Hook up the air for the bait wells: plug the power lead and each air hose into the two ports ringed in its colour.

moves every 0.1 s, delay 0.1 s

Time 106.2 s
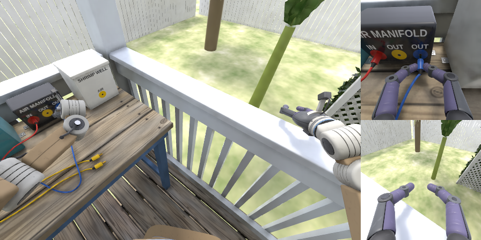C548 R599598350516542589598499482027t500478646i500522647e593604238 L369626378433553553562500578007t500512646i500487646e402592283 E510548

L493497504
L494497504t500484492i500525487
Lt500495498i500509497
L498499500t500501500i500499500
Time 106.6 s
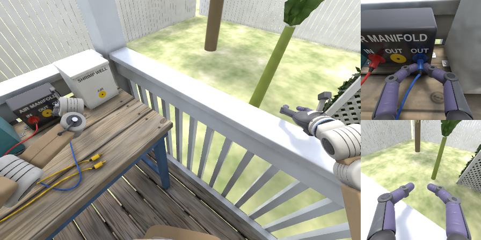C548 R599598350516542589598499482027t500478646i500522647e593604238 L367626380433553553562500578008t500511645i500487646e401591285 E510548

Lt500503500i500497500
L499499499t500504500i500497500
L504499495500502500500
L508499492500504500500t500502500
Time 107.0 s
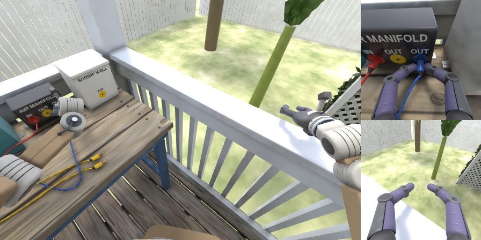C548 R599598350516542589598499482027t500478646i500522647e593604238 L367626380433553553562500578015t500515646i500484646e402591284 E510548

L509499490501503500500t500502500
L509500491
L506500494
hold
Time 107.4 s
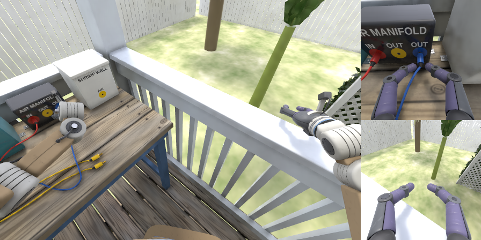C548 R599598350516542589598499482027t500478646i500522647e593604238 L371627377435552556565500576018t500518646i500483646e400593281 E510548

hold
Lt500496500i500504500
hold
Lt500496500i500504500
Lt500496500i500505500
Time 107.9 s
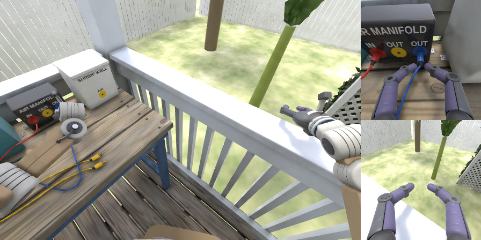C548 R599598350516542589598499482027t500478646i500522647e593604238 L371627377435552555565500576013t500515646i500485646e400593280 E510548

Lt500496500i500505500
Lt500490496i500516493
Lt500475486i500537477
Lt500470481i500542469
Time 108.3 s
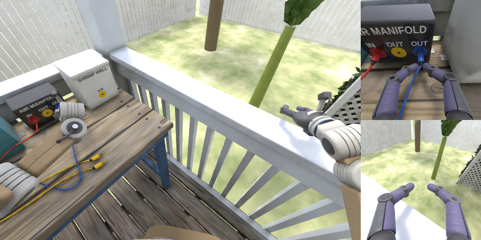C548 R599598350516542589598499482027t500478646i500522647e593604238 L371627377435552555565500576006t500511646i500489646e400593280 E510548

Lt500469480i500541469
L498498500i500541469
L494498503
L488497508500500500500i500540470
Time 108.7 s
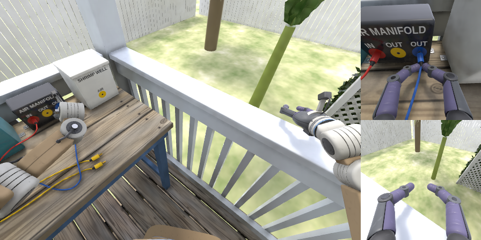C548 R599598350516542589598499482027t500478646i500522647e593604238 L370627377436552556565500576001t500510645i500492645e400593280 E510548

L482497513t500469479i500542468
L482496513t500472483i500538474
Lt500476487i500534479
Lt500481491i500530485
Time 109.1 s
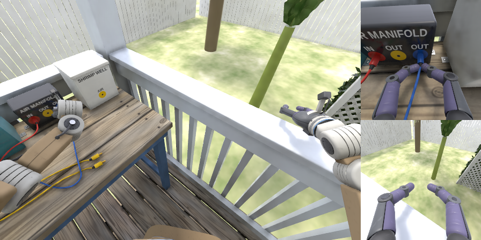C548 R599598351516542589598500482027t500478646i500522647e592604240 L367627380436553555565500576001t500508644i500490643e400593284 E510548

Lt500484492i500527487
Lt500483492i500529487
L491498507
L495498503t500490495i500521492
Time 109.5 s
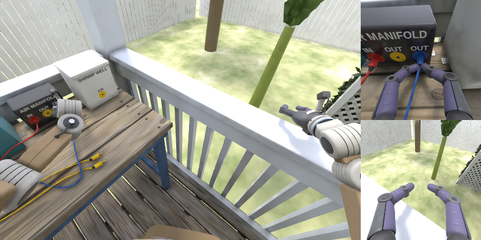C548 R599598351516542589598500482027t500478646i500522647e592604240 L367626380436553555565500576003t500508644i500489644e400593284 E510548

L499498499t500503500i500504499
L500498499t500512502i500491502
L500497499500500501500t500513502i500488502
L504494495500503500500t500511502i500488503
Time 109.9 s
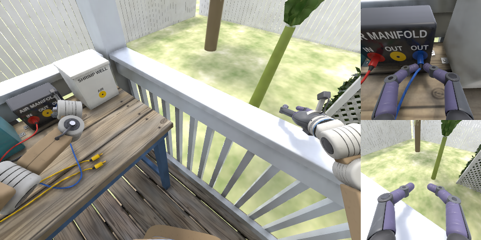C548 R599598351516543589598499482027t500478646i500522647e593604238 L368626379436553556565500576013t500516645i500486645e401593281 E510548

L509490489500507500500t500504500i500494501
L515487483500512500500t500501500i500499500e482505474
L520486479500516500500i500501500e479506464
L520489476500519500500
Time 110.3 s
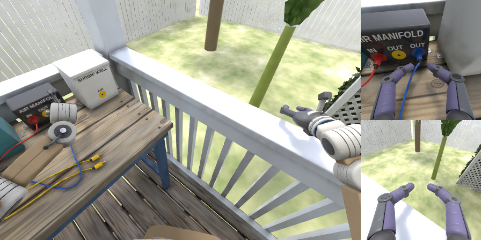C548 R599598350516542589598499482027t500478646i500522647e593604238 L373623374444553563575500566028t500522646i500478646e395594274 E510548

L518492473499520500500
L516495471500520500500
L514497471500519500500e501509454
L514498471500519501500e497502460
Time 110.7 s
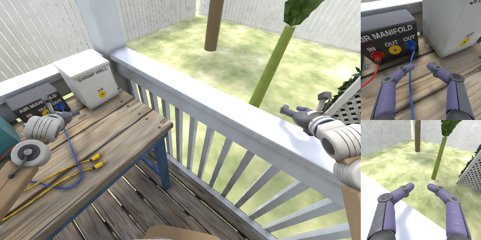C548 R599598350516542589598499482027t500478646i500522647e593604238 L381620363464554577591501542027t500523646i500478647e392599254 E510548

L514499471500519500500e493496464
L514500471499519499500
L514501470499520500500
L515500470499520500500
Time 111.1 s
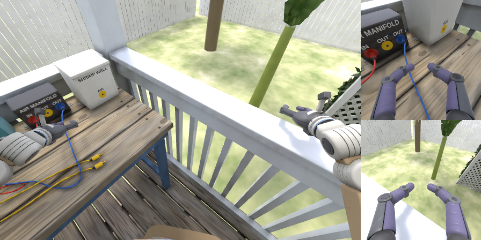C548 R599598350516542589598499482027t500478646i500522647e593604238 L388620351487554583599502515027t500522646i500478647e389598238 E510548

L515500471499520499500
L515500472499520499500
L515499472499520499500
L515499472499520499500
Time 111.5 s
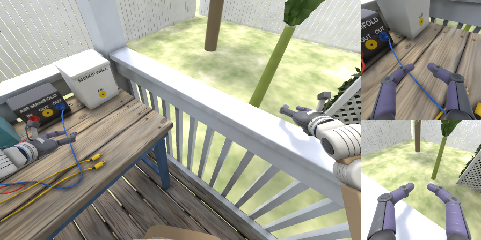C548 R599598351516542589598499482027t500478646i500522647e593604239 L396620337515555582598502481027t500522646i500478647e380587224 E510548

L515499472500520500500
L515499472500520500500
L514499472499520500500
L514499473499519500500
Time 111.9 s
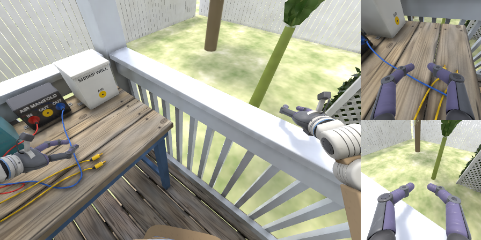C548 R599598351516542589598499482027t500478646i500522647e593604239 L402620326535555575590502457027t500522646i500478647e377582219 E510548

L514501475500519499500
L513508482500520499500
L511514491499518500500
L508516498499514500500
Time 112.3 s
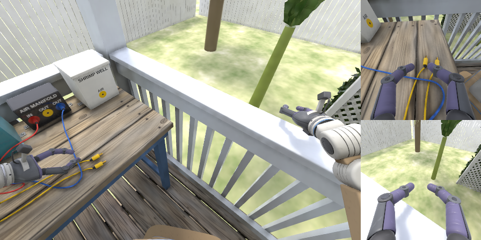C548 R600598351516542589598499482027t500478646i500522647e593604239 L408623317556556562574501433027t500522646i500478647e373576219 E510548

L505513502500510500500
L503507501
hold
L500499499
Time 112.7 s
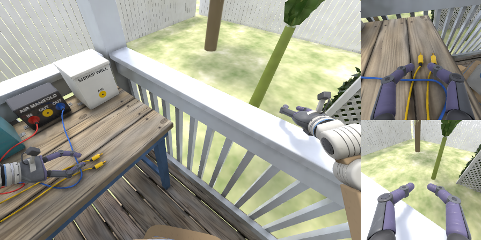C548 R600598351516543589598499482027t500478646i500522647e593604238 L410628317563556554565501424027t500522646i500478647e370575226 E510548

hold
hold
hold
L501498499
L505501502
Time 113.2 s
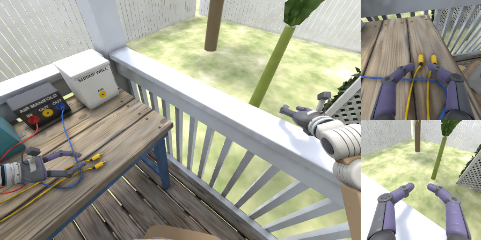C548 R600598351516542589598499482027t500478646i500522647e593604239 L410629317563556555565501424027t500522646i500478647e370575226 E510548

L510506506
L513511510
L514513511499499500500e502509513
L512512508t500495500i500505500e502507511
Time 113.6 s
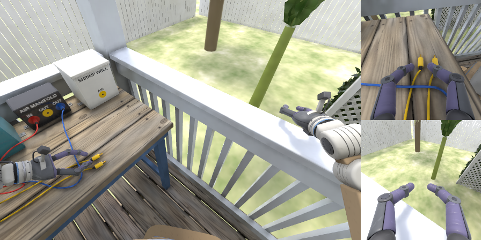C548 R600598351516543589598499482027t500478646i500522647e593604239 L414633321563556555566500424027t500522646i500478647e371578229 E510548

L507509504500500500500
L503506501t500495500i500505500
Lt500495500i500506500
Lt500495500i500505500
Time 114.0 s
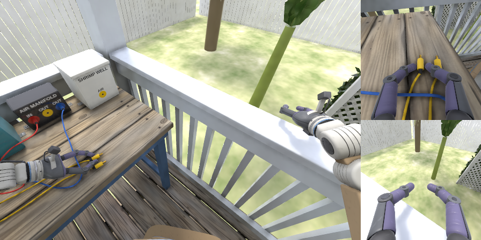C548 R599598351516542589598499482027t500478646i500522647e593604239 L417636323563556554566500425017t500517646i500483647e372580232 E510548

Lt500495500i500506500
Lt500499500i500502499
Lt500488494i500520490
Lt500476486i500537477
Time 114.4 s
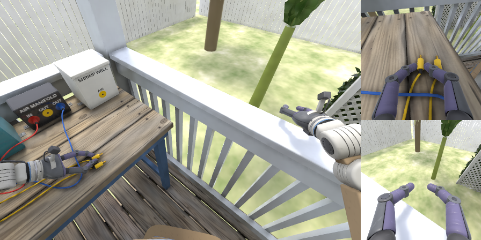C548 R599598351516542589598499482027t500478646i500522647e593604239 L416636323562556554566500425011t500514646i500486647e372580232 E510548

L501499499t500467478i500546465
Lt500473484i500540473
L501495499500498500500t500479489i500533481
L501487499500495500500t500482491i500530484
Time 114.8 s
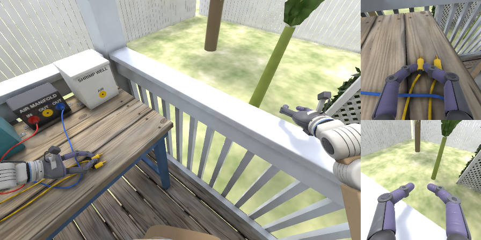C548 R599598351516542589598499482027t500478646i500522647e593604239 L417636323562556555566500425007t500511644i500487646e372580232 E510548

L503480502500491500500t500487494i500523489
L507476508500486500500
L513478518500482501500
L518486529501481500500
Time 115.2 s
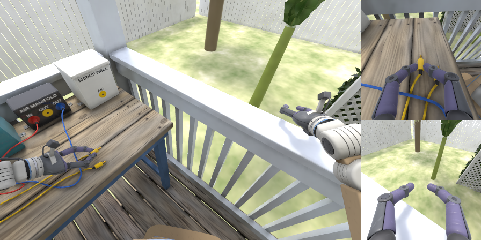C548 R600598351516542589598499482027t500478646i500522647e593604239 L418629326552557564578500437008t500512645i500487646e374581228 E510548

L521492537501480500500
L521495539501480500500t500482491i500528485
L516494538500480500500t500479489i500532481
L505493535500481500500t500476487i500536478
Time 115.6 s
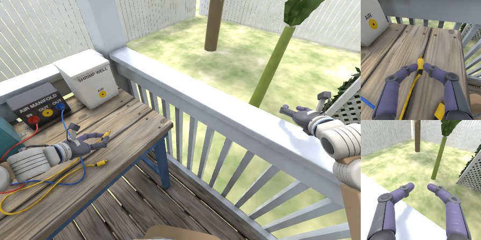C548 R599598351516543589598499482027t500478646i500522647e593604238 L426626342531556577593500462008t500512645i500487646e383593235 E510548

L491491531500481501500t500473484i500540473
L477489528500481501500t500471482i500543469
L468488526501480500500t500469480i500545466
L465488525501480500500
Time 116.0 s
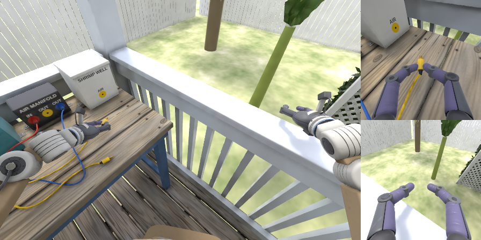C548 R599598350516542589598499482027t500478646i500522647e593604238 L419622356508557582600500490007t500511644i500488646e393601245 E510548

L464489521500481501500t500470481e507502520
L463492515500481501500e500498516
L460496506501480500500e494495509
L458501497501480500500e488493503
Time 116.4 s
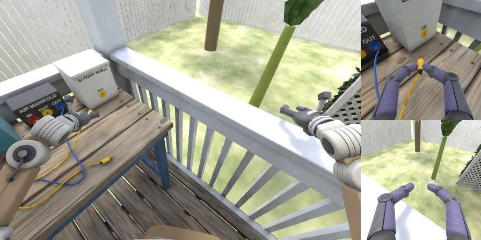C548 R599598350516543589598499482027t500478646i500522647e593604238 L403619365484557581598500519006t500511644i500488646e396602253 E510548

L456505492500480501500e485491502
L455505491500480501500e484489505
L455505491500480501500
L456506493500480501500
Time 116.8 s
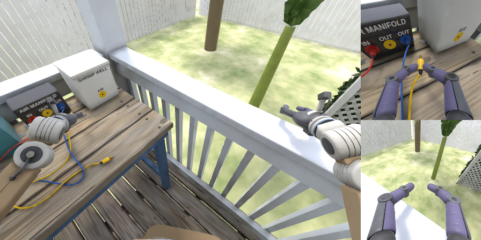C548 R599598350516542589598499482027t500478646i500522647e593604238 L384622362461557573588499547006t500511644i500488646e391599254 E510548

L461506500500481501500
L466506508500481501500
L473504512500483501500
L482502511500487501500
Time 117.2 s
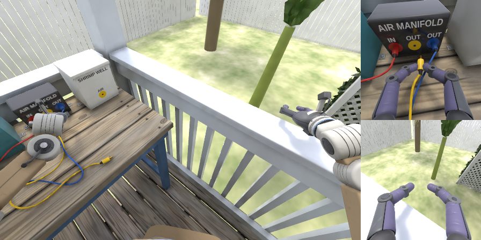C548 R599598350516542589598499482027t500478646i500522647e593604238 L367625363442556559572500570006t500511644i500488646e389596262 E510548

L490500507500492501500
Lt500472483i500542470
Lt500477488i500536478
L501498499t500483492i500529485
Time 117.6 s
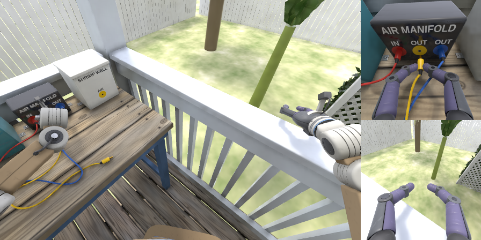C548 R599598350516542589598499482027t500478646i500522647e593604238 L363626366436556553564501577007t500511644i500488646e391594270 E510548

Lt500487495i500523489
Lt500487494
Lt500483492i500526486
L498498501t500480490i500530483
